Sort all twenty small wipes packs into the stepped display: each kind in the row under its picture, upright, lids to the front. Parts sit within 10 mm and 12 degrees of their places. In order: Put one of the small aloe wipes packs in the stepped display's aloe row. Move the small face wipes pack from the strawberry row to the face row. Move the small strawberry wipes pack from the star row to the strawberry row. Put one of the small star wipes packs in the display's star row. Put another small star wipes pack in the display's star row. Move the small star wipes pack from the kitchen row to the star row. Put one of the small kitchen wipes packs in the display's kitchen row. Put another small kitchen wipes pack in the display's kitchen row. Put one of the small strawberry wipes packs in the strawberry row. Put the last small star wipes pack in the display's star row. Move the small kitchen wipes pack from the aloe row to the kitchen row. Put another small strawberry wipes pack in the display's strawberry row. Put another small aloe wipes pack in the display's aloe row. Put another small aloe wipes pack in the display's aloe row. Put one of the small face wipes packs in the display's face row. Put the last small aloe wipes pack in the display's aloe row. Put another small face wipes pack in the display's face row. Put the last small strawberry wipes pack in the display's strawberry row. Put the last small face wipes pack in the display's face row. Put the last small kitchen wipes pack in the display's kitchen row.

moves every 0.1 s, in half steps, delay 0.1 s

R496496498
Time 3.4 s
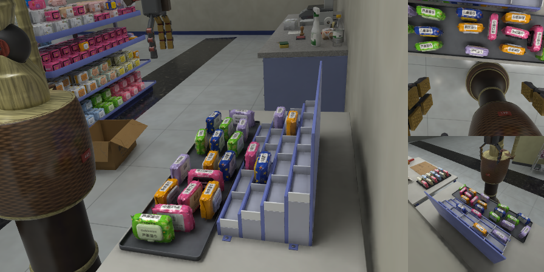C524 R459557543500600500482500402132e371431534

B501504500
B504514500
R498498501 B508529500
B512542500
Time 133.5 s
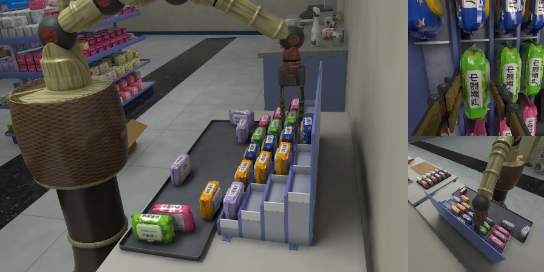C524 R567627563500600500405500530044e473509568

hold
hold
hold
hold
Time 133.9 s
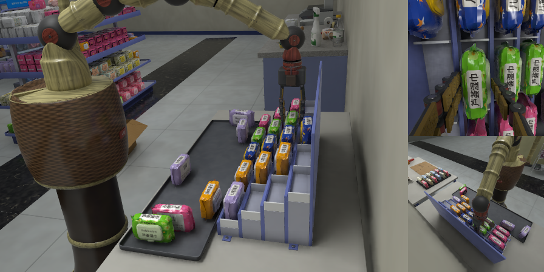C524 R567628563500600500405500530052e473509568

R496482498
R496460498
R495430496
R491408497
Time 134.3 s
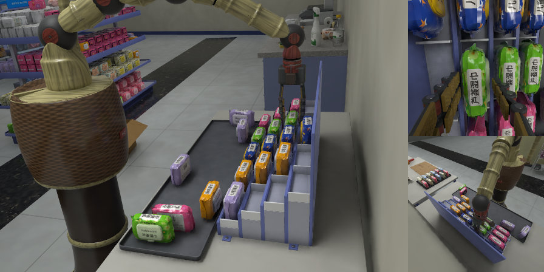C524 R567625563500600500405500530052e473507568

R467410494
R432438486500502500500
R402478477
R391508475
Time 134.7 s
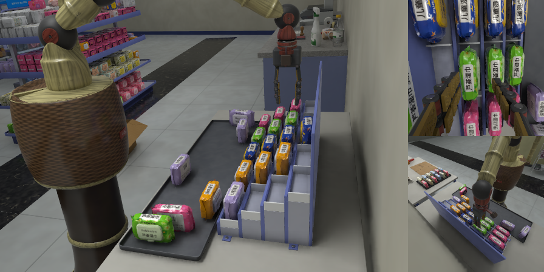C524 R561609562501600500405501531052e466491568

R391528475501502502500
R394536476
R395534477501502502500
R392532477
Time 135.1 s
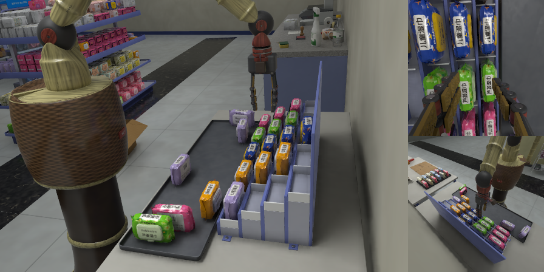C524 R539614557501600500405501532052e456478565

R392532477498504501500
R392532477
R394532476
R394534476501502502500
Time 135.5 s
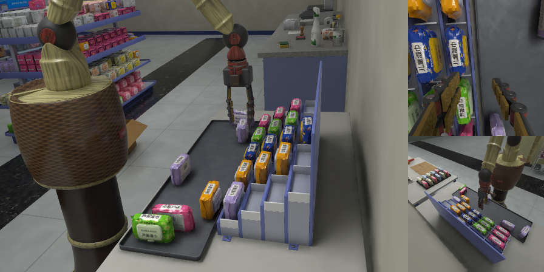C524 R515622552501600500406501534052e447471561

R392534477
R392534477
R392532477498502501500
R392534477
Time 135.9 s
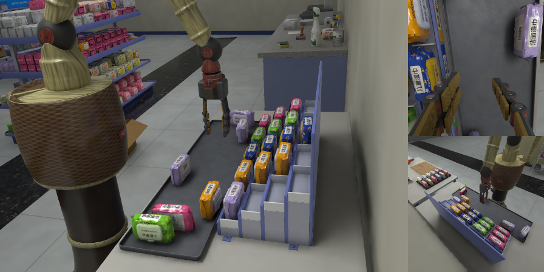C524 R496629548501600500406501535052e442469558

R395534477500502500500
R395534477
R405528478501502502500
R421524484
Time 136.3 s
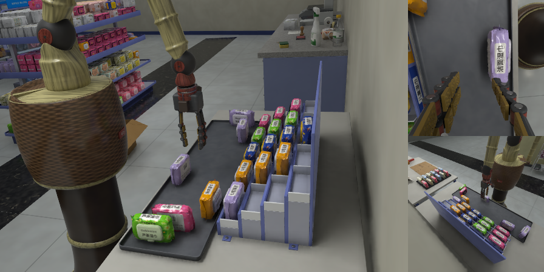C524 R474636543501600500407501536052e438469553

R447514490498502501500
hold
hold
hold
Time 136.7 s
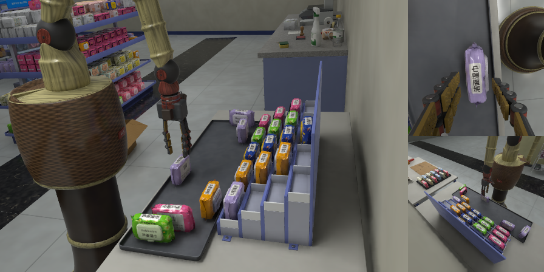C524 R462640541501600500407501537052e436470550

R498498501
R497498499
hold
R496496501
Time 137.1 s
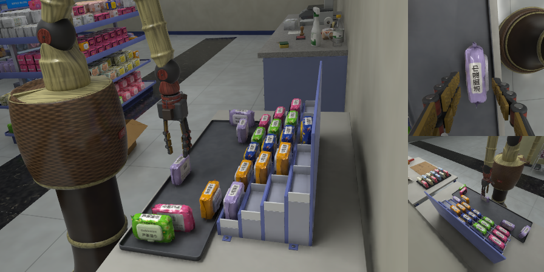C524 R463640541500600500407500537052e436470550

hold
R497496499
hold
hold
R497514499500496500500
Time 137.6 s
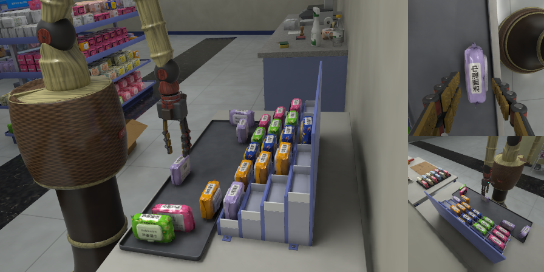C524 R462640541500600500407500537052e436470550

R494530499500494500500
R494542499
R497540499
R498532501
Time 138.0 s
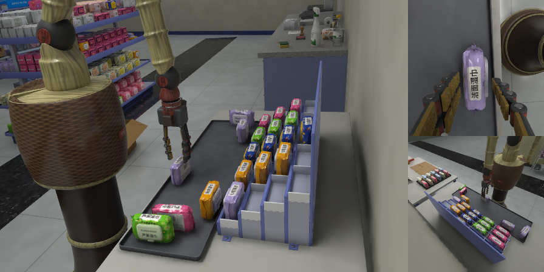C524 R462647541500600500406500534052e439475549

R496524501
Re525514487
R497502499
hold
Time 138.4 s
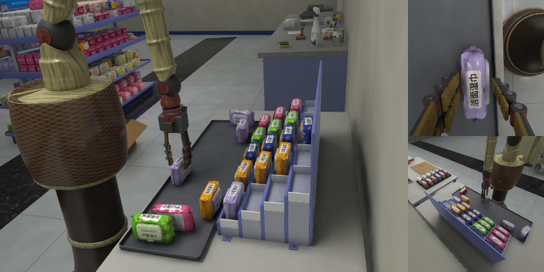C524 R462651541500600500406500534052e443480547

hold
R498498501500500500489
hold
hold
R497496499
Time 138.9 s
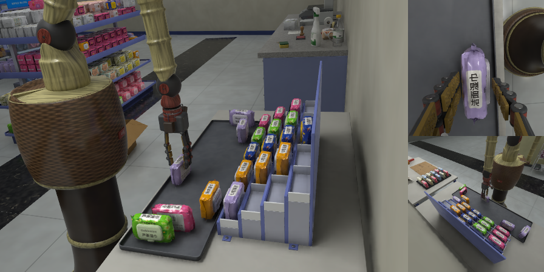C524 R462652541500600500406500534052e443480547

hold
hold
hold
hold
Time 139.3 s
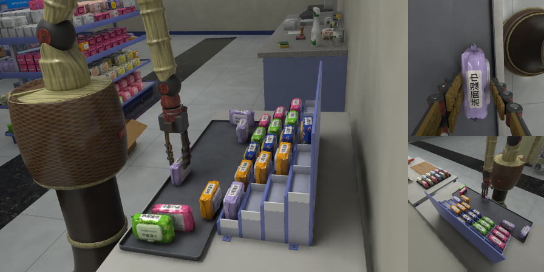C524 R462651541500600500406500534044e443480547

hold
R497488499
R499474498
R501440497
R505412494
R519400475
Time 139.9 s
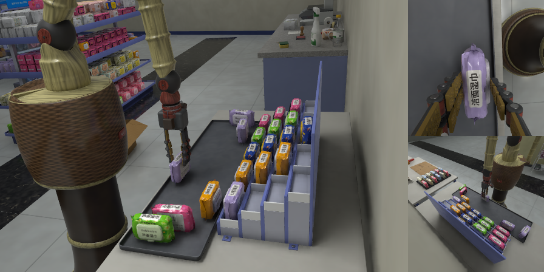C524 R462646540500600500406500534044e440475548

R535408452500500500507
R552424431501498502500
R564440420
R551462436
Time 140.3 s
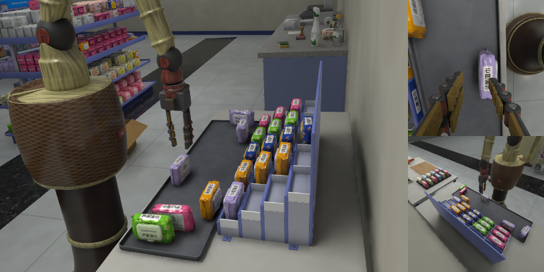C524 R469628532501600500406501534041e431463547

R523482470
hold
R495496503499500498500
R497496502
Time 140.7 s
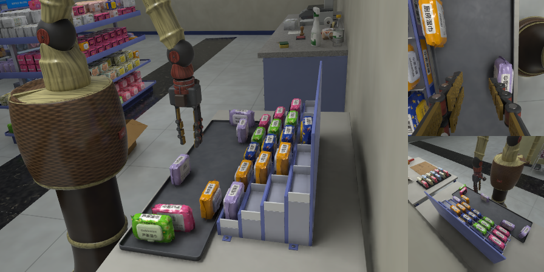C524 R476624524500600500406499533041e430462544

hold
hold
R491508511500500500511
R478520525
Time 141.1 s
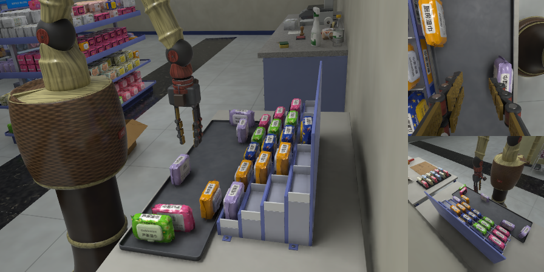C524 R475623524500600500406500534041e430462544

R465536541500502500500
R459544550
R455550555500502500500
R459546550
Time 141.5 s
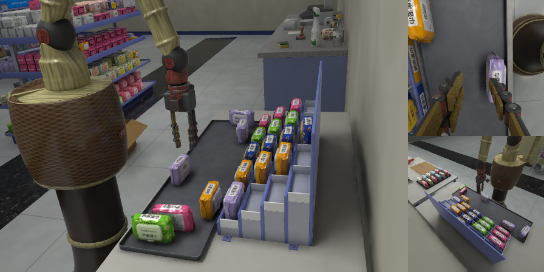C524 R470631531500600500406500534042e433465546

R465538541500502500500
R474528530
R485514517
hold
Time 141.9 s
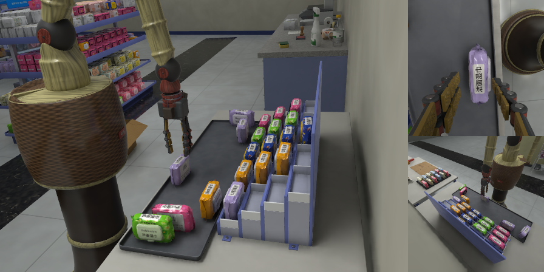C524 R463639540500600500406500535052e436469549

hold
hold
R497514499
R497530499
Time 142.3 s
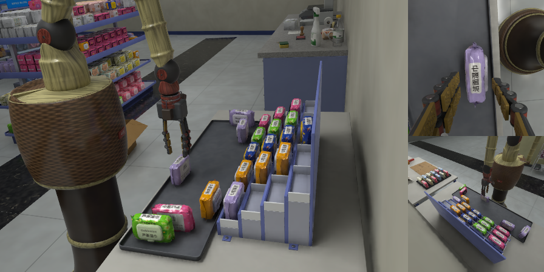C524 R462640541500600500406500535052e436470549

R496542501
R499538498
R497532499
R497524499
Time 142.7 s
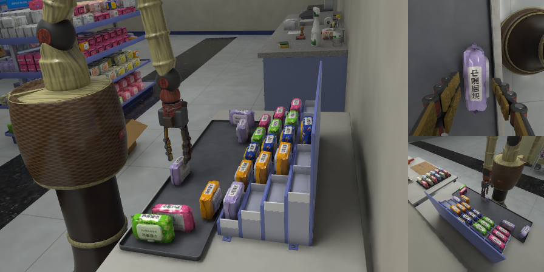C524 R462648541500600500406500535052e441477548

R497512499
hold
hold
hold
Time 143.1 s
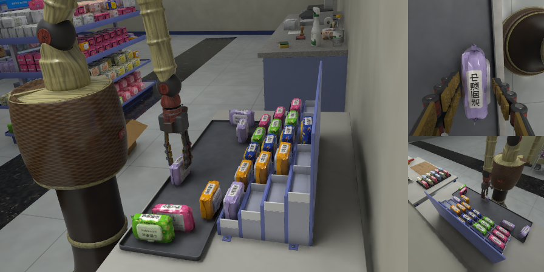C524 R462651540500600500406500535052e443480547

hold
hold
R500496500
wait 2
R498498501
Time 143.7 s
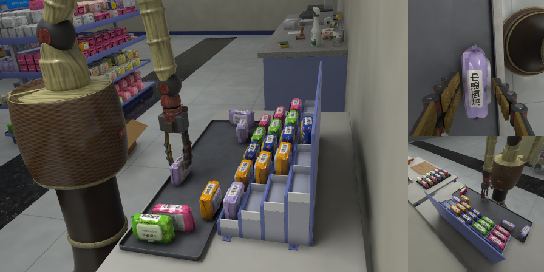C524 R462651540500600500406500535052e443480547

hold
hold
R497496499500500500489
hold
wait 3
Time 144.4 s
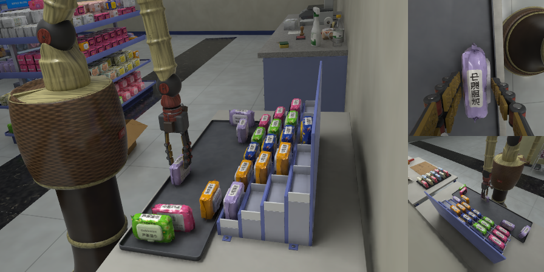C524 R462651540500600500406500535046e443480547

hold
R498492501
R498484501500500500497
R500458500
R501426497
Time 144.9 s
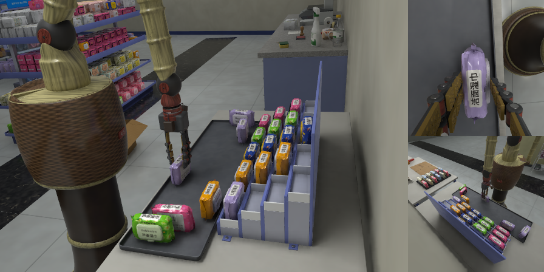C524 R462650541500600500406500535044e442479547

R512402482
R526400463
R545414442
R560432425500498500500
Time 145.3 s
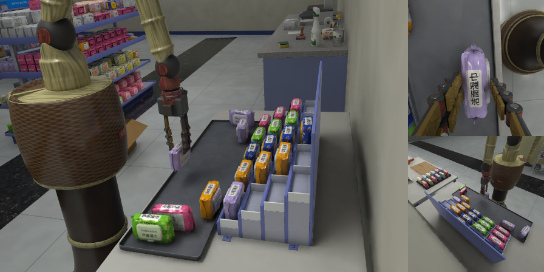C524 R465633537500600500406500535044e433465549

R568446415
R569452414500498500500
R567454413
R565454414499498498500
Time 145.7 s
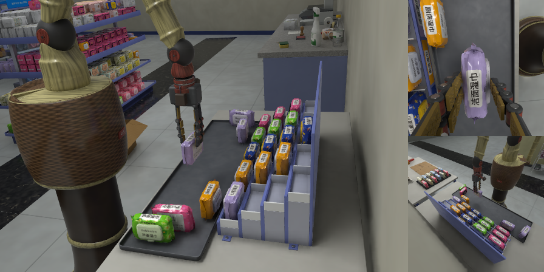C524 R478622521500600500406500534044e431462544

R566454416
R566454416499498498500
R568454415
R568456415499498498500
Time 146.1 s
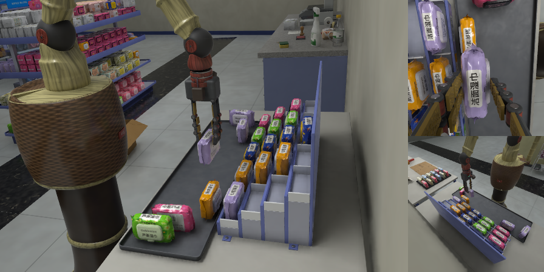C524 R492613503500600501406500533044e433464537

R569456416
R566454416497498499500
R567464418
R567484418499498498500
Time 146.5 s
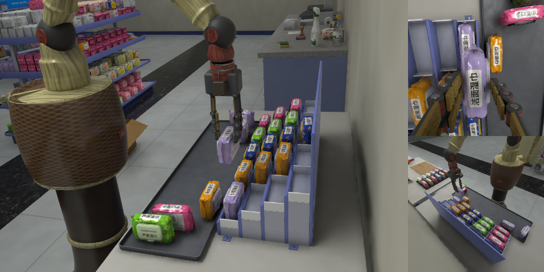C524 R507605485500600501405500532044e437470529

R558522429
R542564447499498498500
R522588473
R509580492
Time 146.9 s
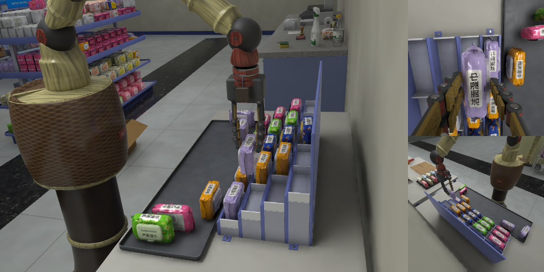C524 R519609470499600501405499531044e445484520

R500550500
R496520505
hold
hold
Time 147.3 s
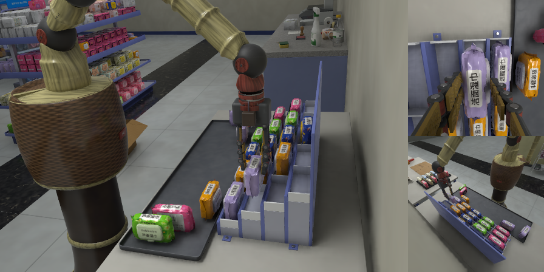C524 R521621468500600500405500530044e448493518

hold
hold
hold
R496494505
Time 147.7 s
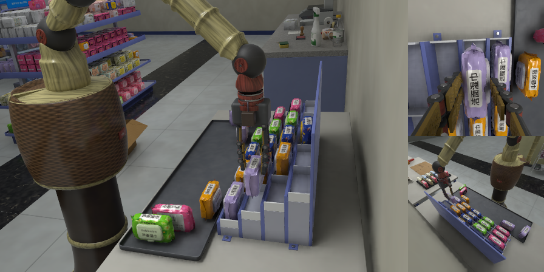C524 R521622468500600500405500531044e448493518

R496494505
hold
hold
R499514503
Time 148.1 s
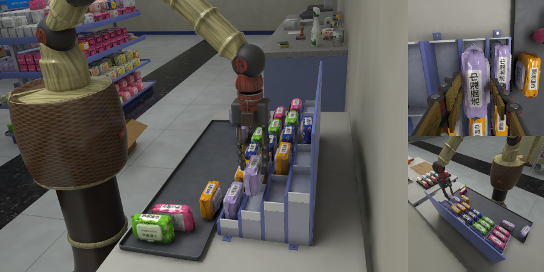C524 R521622469500600500405500531044e448493518

R499532503
R498548504
R500546500
R498542501
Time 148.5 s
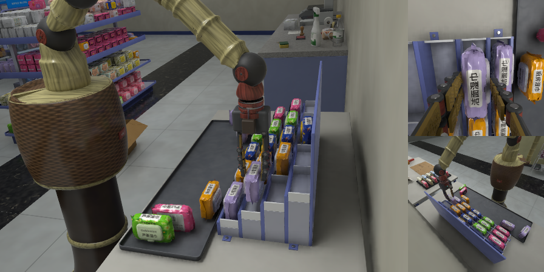C524 R521628469500600500405500531044e450497517

R497532502
R497514502
R498500504
hold
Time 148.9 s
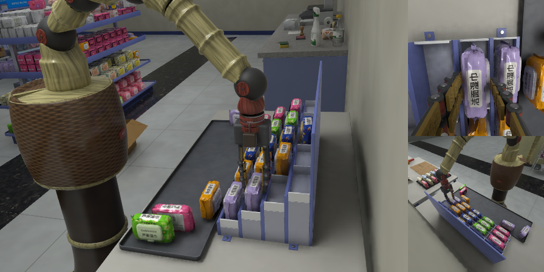C524 R521636468500600500405500531044e451502516

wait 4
R497494502
hold
hold
hold
R498496501500502500508
hold
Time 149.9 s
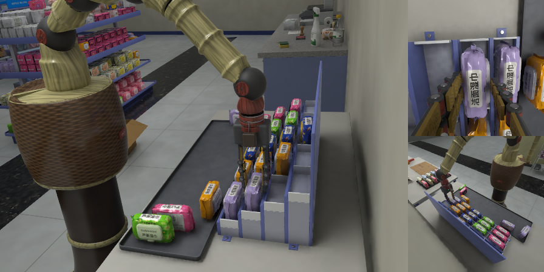C524 R521636469500600500405500531044e451502516

hold
R498494504
hold
hold
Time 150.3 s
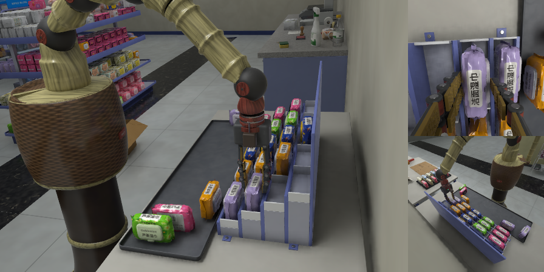C524 R521636468500600500405500531049e451502516

R497484502
R497464502
R497434502
R494412502
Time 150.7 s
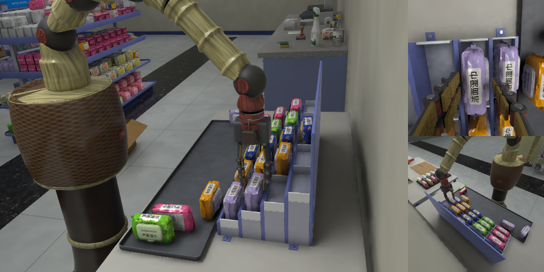C524 R521631469500600500405500531052e450497517

R474412498500512500500
R439434496500532500500
R409472494500548500500
R398504492501554502500
